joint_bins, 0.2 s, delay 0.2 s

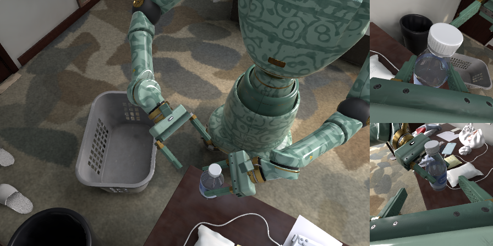R joints 62 40 -66 80 -73 49 -84, 587 -98 853, 23 86 -45, 97 -25 3, 110. L joints 44 7 -34 72 75 -53 150, 631 -23 810, 46 -75 -48, -86 -51 -1, 60. Torso joints 270. Camera 908 44 1551, -47 -25 -85, -48 88 1

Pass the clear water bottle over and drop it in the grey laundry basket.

134 122 125 119 127 138 122 255 140 129 130 114 164 99 105 117 128
